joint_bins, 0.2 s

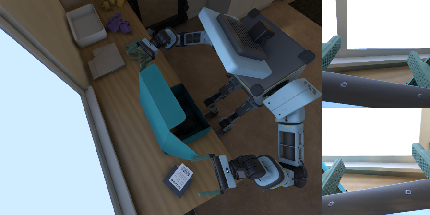R joints 61 51 -3 125 -141 47 20, 596 -327 1108, 96 26 3, 26 -96 8, 109. L joints 63 55 -7 121 -137 40 20, 610 330 1109, 95 -31 4, -30 -95 -8, 109. Torso joints 335. Base. Camera 679 298 1755, -11 -40 -91, -89 44 -9

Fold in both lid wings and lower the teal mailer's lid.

150 129 112 125 149 143 126 255 153 130 109 126 152 145 121 254 128 128 128 128
